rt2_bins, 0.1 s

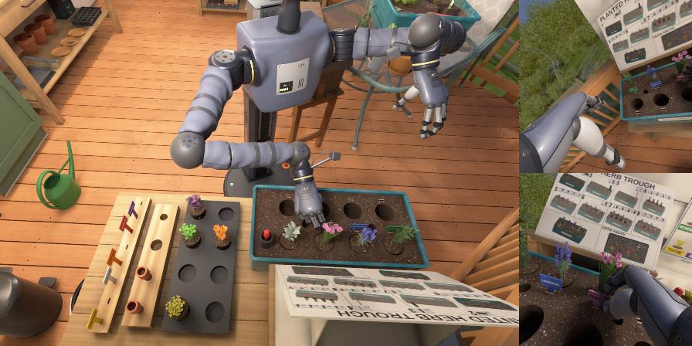R 584 -124 962, 45 22 -87, 82 -49 30, 0, tips 15 39 124, 24 53 126, 7 52 125, -10 43 56, -22 41 51. L 484 170 1192, 0 0 -100, -100 0 0, 96, tips 15 12 123, 21 -106 124, 4 -106 125, -13 -107 122, -28 -104 102. Base. Camera 805 -456 1699, -51 26 -82, 41 91 4

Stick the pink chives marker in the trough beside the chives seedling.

0 128 128 128 128 128 128 251 128 127 128 128 129 128 128 129 128 128 128 128 128 128 128 128 128 128 128 128 128 0 128 128 128 128 128 128 128 128 128 128 128 128 128 128 128 128 128 128
